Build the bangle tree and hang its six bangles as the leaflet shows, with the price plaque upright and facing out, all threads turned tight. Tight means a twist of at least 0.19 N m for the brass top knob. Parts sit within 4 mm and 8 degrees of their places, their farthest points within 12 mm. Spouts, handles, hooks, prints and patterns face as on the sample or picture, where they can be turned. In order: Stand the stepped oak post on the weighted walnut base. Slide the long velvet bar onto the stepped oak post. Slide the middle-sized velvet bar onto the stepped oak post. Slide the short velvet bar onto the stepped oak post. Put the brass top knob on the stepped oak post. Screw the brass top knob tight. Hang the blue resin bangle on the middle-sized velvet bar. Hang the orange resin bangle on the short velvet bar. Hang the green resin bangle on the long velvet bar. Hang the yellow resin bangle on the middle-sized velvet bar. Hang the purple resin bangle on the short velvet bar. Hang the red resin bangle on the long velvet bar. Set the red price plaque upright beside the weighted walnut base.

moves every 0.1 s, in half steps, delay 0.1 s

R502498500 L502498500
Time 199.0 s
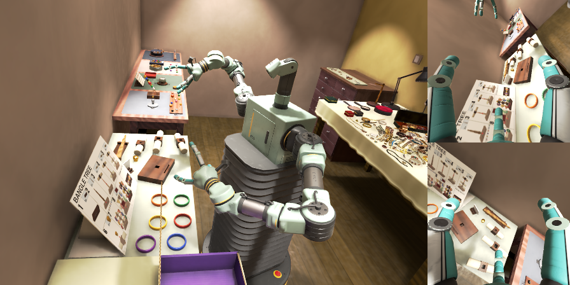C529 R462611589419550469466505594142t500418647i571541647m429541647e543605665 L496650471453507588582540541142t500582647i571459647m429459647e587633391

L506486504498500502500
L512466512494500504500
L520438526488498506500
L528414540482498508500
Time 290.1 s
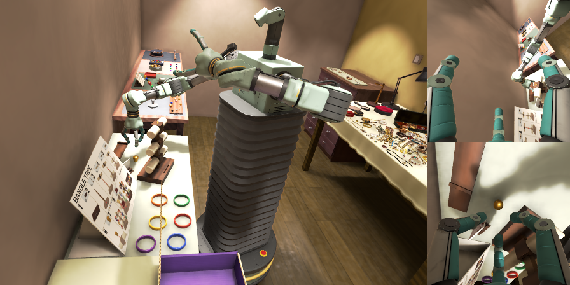C529 R415694569504600497600496493050t500466646i528516646m472516646e461628622 L489554489453507588582540541142t500582647i571459647m429459647e587559426

R504550500
R502524500
hold
hold
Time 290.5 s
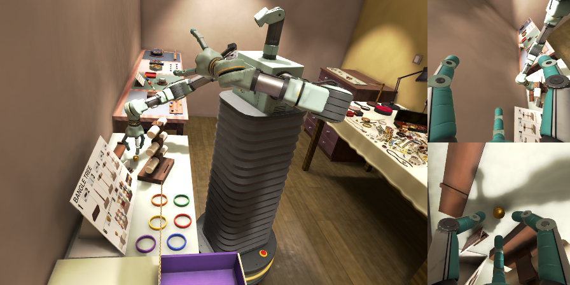C529 R415703569500600500600500496054t500465647i530517647m470517647e464633619 L489554489453507588582540541142t500582647i571459647m429459647e587559426

hold
R504512502
R504528504
R504540504
R502540502
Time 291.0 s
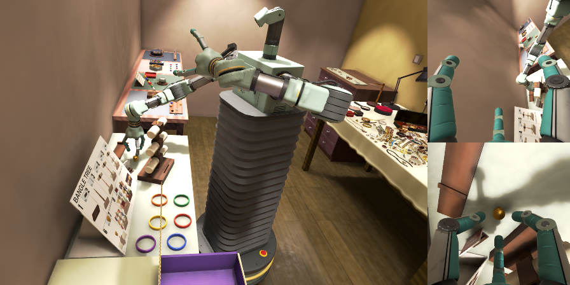C529 R416706569500600500600500496054t500465647i530518647m470517647e465634618 L489554489453507588582540541142t500582647i571459647m429459647e587559426

R502536502
R504532502t500504500i496498500m504498500
R502526502t500505500
R502520502t500505500i496498500m504498500
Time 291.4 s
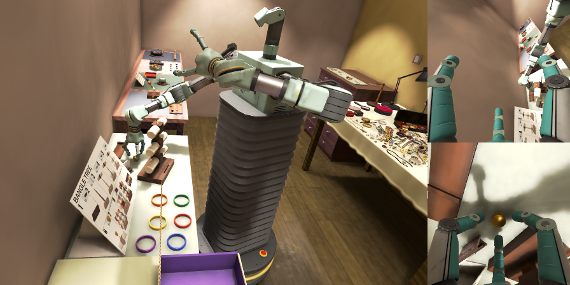C529 R416712569500600500600500496053t500465647i530517647m470517647e466636616 L489554489453507588582540541142t500582647i571459647m429459647e587559426

R502512500t500505500i496497500m504497500
Rt500505500i496497500m504497500
Rt500505500i496497500m504497500
Rt500505500i496498500m504498500
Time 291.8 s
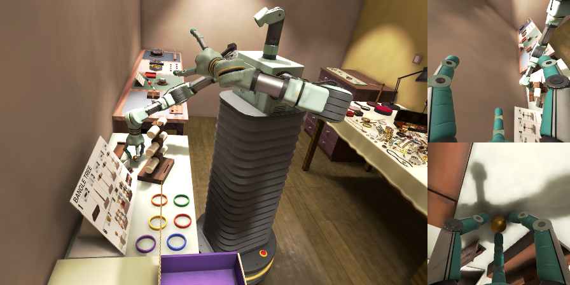C529 R416715569500600500600500496041t500472647i525514647m475514647e466637614 L489554489453507588582540541142t500582647i571459647m429459647e587559426

Rt500505500i495498500m505498500
Rt500505500i495498500m505498500
Rt500505500i496498500m504498500
Rt500499500i496497500m504497500
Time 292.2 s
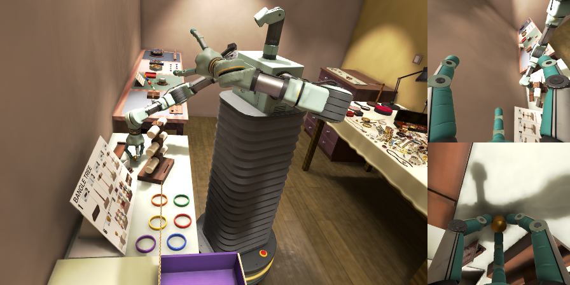C529 R416715569500600500600500496029t500478647i520512647m480512647e466637614 L489554489453507588582540541142t500582647i571459647m429459647e587559426

Ri500499500m504497500
Rt500505498i494496497m505497497
Rt500515495i484491492m515492492
Rt500518493i480489489m519490489
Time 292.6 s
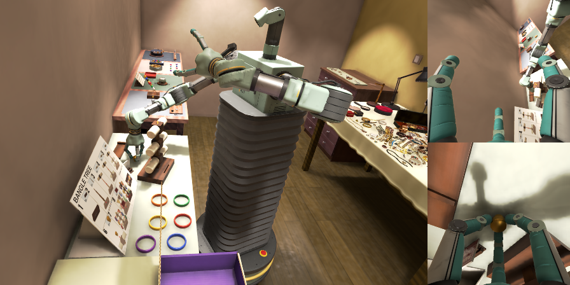C529 R416715569500600500600500496026t500477647i519510647m483509647e466637614 L489554489453507588582540541142t500582647i571459647m429459647e587559426

hold
Ri481488489m518489489
hold
hold
R502480502
